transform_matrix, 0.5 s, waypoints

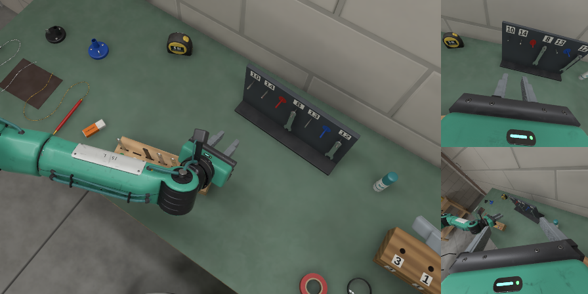R 625 -252 424, 41 76 -51, 71 -62 -34, 110. L 638 137 155, 84 3 -54, 3 -100 0, 30. Camera 352 -40 971, 30 21 -93, 57 -82 0
right matrix: 0.567 0.714 0.411 0.625 0.226 -0.615 0.755 -0.252 0.792 -0.335 -0.510 0.424; gripper: 0.110
left matrix: 0.539 0.030 0.842 0.638 0.013 -1.000 0.027 0.137 0.842 -0.004 -0.539 0.155; gripper: 0.030

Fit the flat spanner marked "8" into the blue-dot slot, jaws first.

right matrix: 0.567 0.714 0.412 0.625 0.226 -0.615 0.755 -0.253 0.792 -0.335 -0.510 0.424
left matrix: 0.533 -0.066 0.843 0.739 -0.032 -0.998 -0.057 0.051 0.845 0.003 -0.534 0.122; gripper: 0.033
